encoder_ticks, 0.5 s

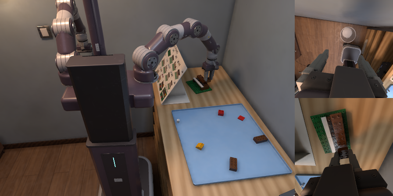R joints 57 60 17 60 0 44 -73, 342 -615 91, -1 0 -100, 29 -96 -1, 30. L joints 5 30 22 90 0 37 -5, 478 225 197, 0 0 -100, 0 -100 0, 94. Torso joints 805. Base. Camera -866 -194 886, 79 0 -62, -2 -100 -4
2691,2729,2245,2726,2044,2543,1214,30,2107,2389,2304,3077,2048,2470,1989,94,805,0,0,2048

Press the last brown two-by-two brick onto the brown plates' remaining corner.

2690,2739,2245,2719,2045,2537,1217,0,2107,2389,2303,3077,2048,2471,1989,94,805,0,0,2048
